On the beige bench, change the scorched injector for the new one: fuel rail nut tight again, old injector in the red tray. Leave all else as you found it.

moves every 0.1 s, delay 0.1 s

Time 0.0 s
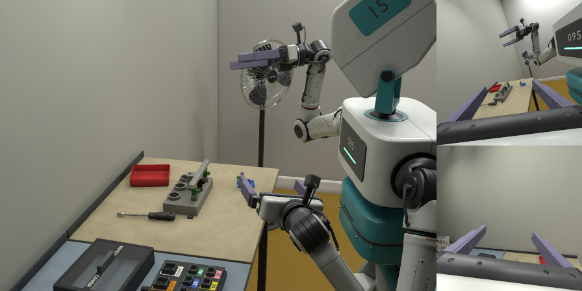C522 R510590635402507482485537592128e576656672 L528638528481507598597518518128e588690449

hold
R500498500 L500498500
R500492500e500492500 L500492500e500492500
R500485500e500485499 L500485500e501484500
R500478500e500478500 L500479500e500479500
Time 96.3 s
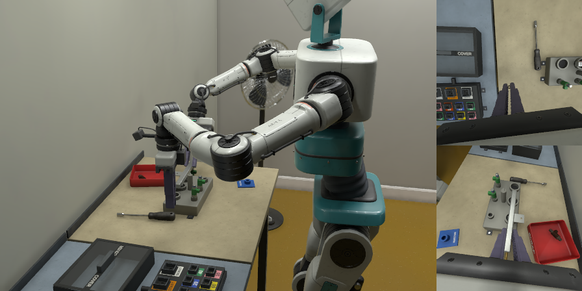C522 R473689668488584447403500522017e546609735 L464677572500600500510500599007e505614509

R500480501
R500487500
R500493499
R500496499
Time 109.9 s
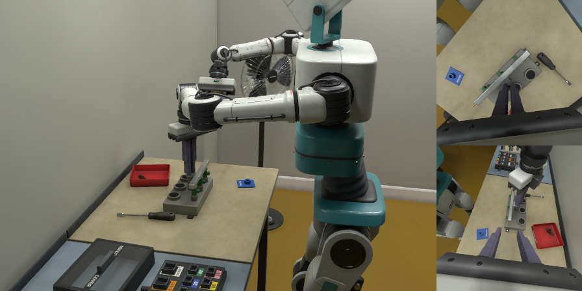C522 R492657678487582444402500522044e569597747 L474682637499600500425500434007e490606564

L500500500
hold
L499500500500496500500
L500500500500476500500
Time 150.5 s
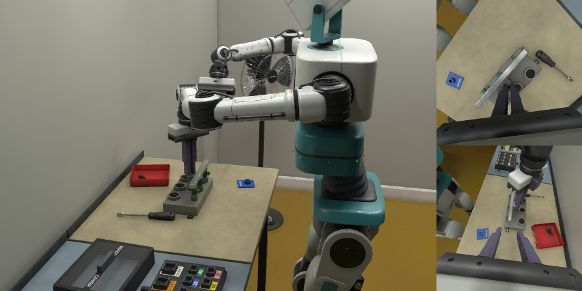C522 R492657678487582444402500522044e569596747 L474683637500600500420500440008e490606565

hold
L500500500
L500500499500487500500
L500500499500464500500
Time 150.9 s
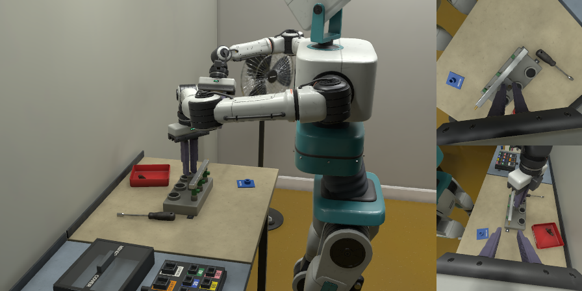C522 R492657678487582444402500522044e569596747 L474683638500600500421500439015e490606564

L500500499500448500500
L500500500500443500500
L499500500500442500500
L500500500500442499500e501508501
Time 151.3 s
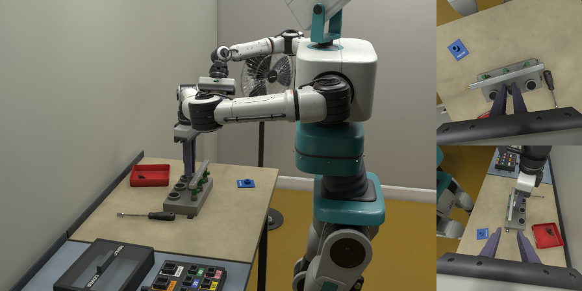C522 R492657678487582444402500522044e569596747 L474683637500600500474500403015e490607564

L500500500500442499500
L500501500500442500500
L500500500500442500500
L500500500500442500500
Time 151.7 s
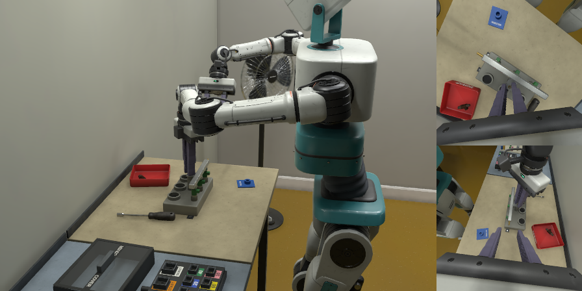C522 R492657678487582444402500522044e569596747 L474683637500600500558500418015e491609564

L500500500500441500500
L500500500500442500500
L500500500500442500500
L500500500500442500500
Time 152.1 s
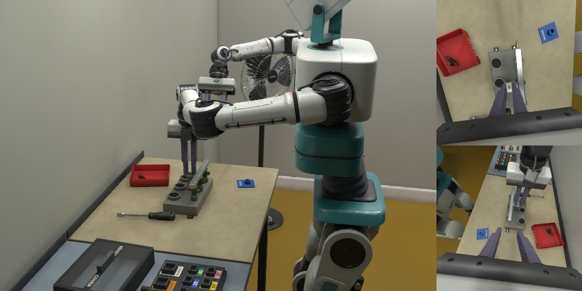C522 R492657678487582444402500522044e569596747 L474683637500600500600500502015e491612564

L500500500500442500500
L500500500500442500500
L500500500500442500500
L500500500500442500500
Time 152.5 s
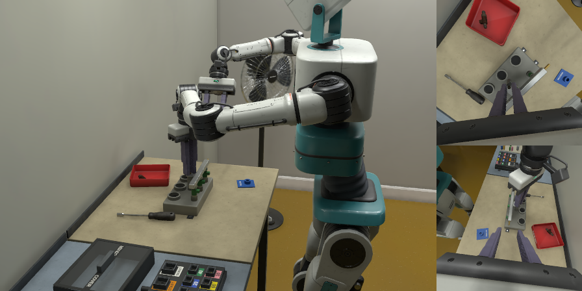C522 R492657678487582444402500522044e569596747 L474683637500600500562500578015e492614564

L500500500500442500500
L501501500499442500500
L500500500499442500500
L500500500500442500500
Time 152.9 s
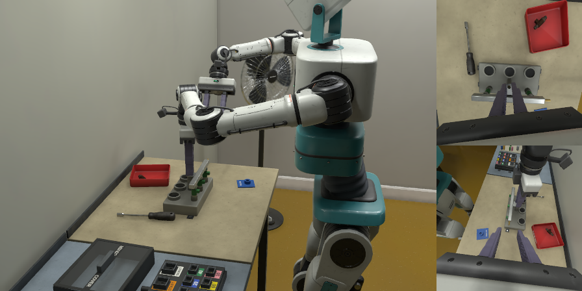C522 R492657678487582444402500522044e569596747 L474683637500600500480500598015e492616565

L500500500500442500500
L500500500500441500500
L500500500500455500485
L500500500500478500500
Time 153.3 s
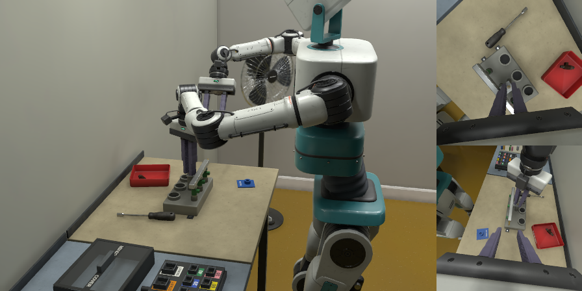C522 R492657678487582444402500522044e569596747 L474683637500600500413500549015e493619565

hold
hold
hold
hold
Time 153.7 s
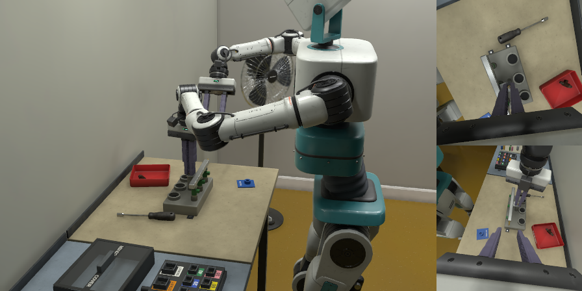C522 R492657678487582444402500522044e569596747 L474683637500600500408500540008e493619565

L500500500500512500500
L500500500500532500500
L499500500500536500500
L499500500500520500500
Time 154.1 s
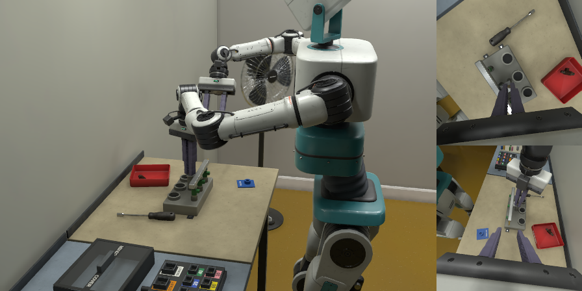C522 R492657678487582444402500522044e569596747 L474683637500600500423500564008e493618565

hold
hold
L499500500500522500500
L499500500500540500500
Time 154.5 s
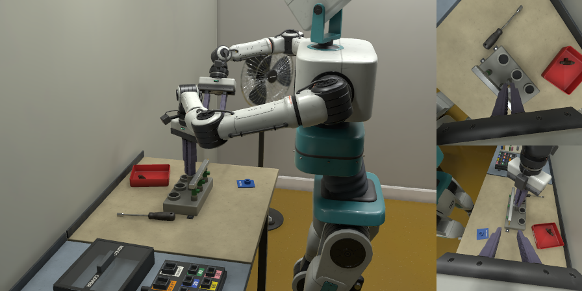C522 R492657678487582444402500522044e569596747 L475683637501600500439500579008e493617565

L498500500500530501500
L498500500500511501500
hold
hold
